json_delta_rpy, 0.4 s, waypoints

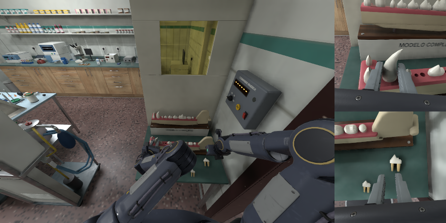R 429 -262 173, 34 0 -94, 0 -100 0, 17. L 561 86 113, 93 -23 -28, -24 -97 1, 26. Base. Camera 59 0 789, 78 1 -62, 1 -100 0

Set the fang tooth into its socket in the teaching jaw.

{"right": {"position": {"x": -0.1, "y": -0.3, "z": -0.1}}, "left": {"position": {"x": -1.5, "y": -0.9, "z": -2.3}, "rotation": {"roll": 0.2, "pitch": 0.5, "yaw": -0.2}, "grip": 0.37}}
